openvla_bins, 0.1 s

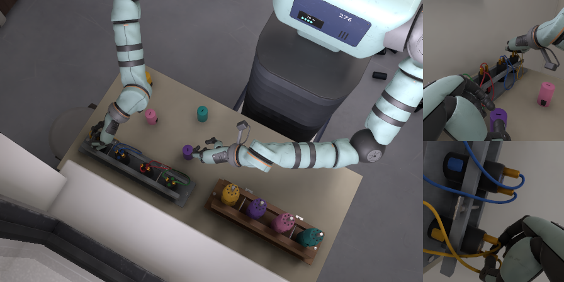R -352 -9 1267, -84 13 52, -5 95 -32, 0, tips 15 31 90, 15 48 91, 6 37 55. L -27 9 1251, -38 -38 84, 85 -50 16, 8, tips 15 -25 90, 15 -54 91, 5 -36 62. Base. Camera 1312, 2 -28 -96

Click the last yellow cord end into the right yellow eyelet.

128 128 128 128 128 128 2 128 129 128 128 127 127 128 128 128 128 128 128 128 128 128 27 128 128 128 128 128 128 128 128 128 128 128 128
